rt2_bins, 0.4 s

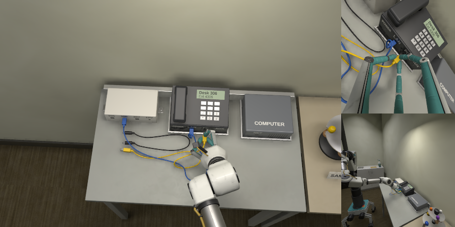R 702 -329 48, 62 29 -73, 55 -82 14, 10, tips 0 -12 200, 8 5 200, -8 9 198. Base. Camera 267 -347 1248, 38 12 -92, 29 -96 -1

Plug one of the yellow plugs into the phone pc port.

0 135 129 126 133 122 130 255 128 128 128 128 128 128 128 128 128 128 128 128
